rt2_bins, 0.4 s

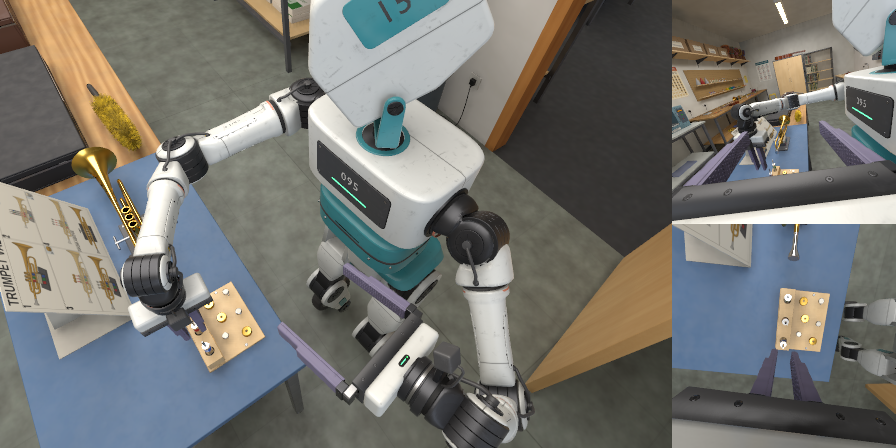R 531 -49 190, 0 0 -100, -99 15 0, 24. L 358 157 450, 10 -99 -13, -99 -9 -6, 128. Base. Camera 508 326 995, -40 -39 -83, -74 67 4

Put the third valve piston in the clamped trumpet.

0 130 130 108 127 129 128 207 128 128 128 128 128 128 0 128 128 128
